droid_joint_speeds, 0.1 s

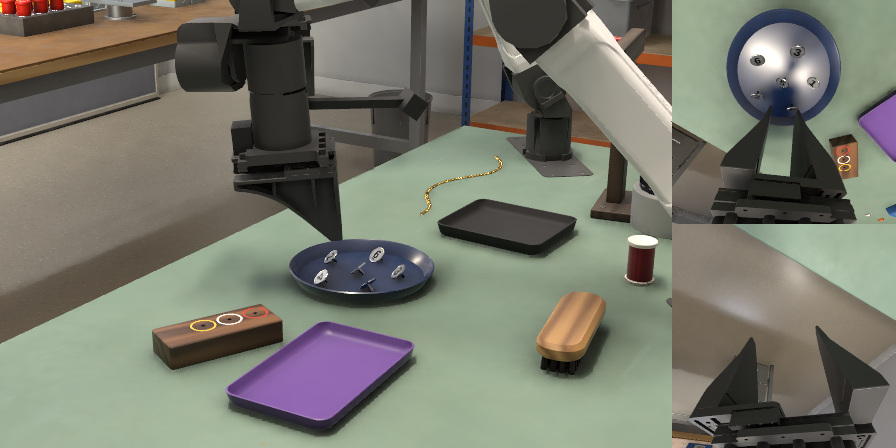R joints 0 26 74 81 89 3, 398 -294 119, -1 2 -100, 5 100 2, 75. L joints 25 44 58 82 88 19, 410 111 62, -8 0 -100, 11 99 -1, 29. Camera 535 1170 448, -11 -93 -34, -99 12 -1

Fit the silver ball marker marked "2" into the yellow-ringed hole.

[0.00, 0.00, 0.00, 0.00, 0.00, 0.00, 0.00, 0.10, 0.27, -0.31, 0.08, -0.08, 0.27, 0.61]
